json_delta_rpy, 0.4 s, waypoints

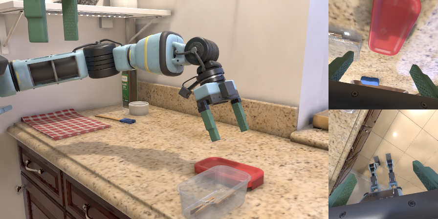R 425 -106 349, 0 0 -100, 0 -100 0, 110. L 721 182 118, 32 -34 -88, 70 72 -2, 110. Camera 591 -547 347, -4 97 -23, 100 4 0

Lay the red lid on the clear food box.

{"right": {"position": {"x": -0.2, "y": 0.1, "z": 0.0}}, "left": {"position": {"x": -2.8, "y": 9.5, "z": -97.1}, "rotation": {"roll": 0.9, "pitch": -0.5, "yaw": -0.8}}}
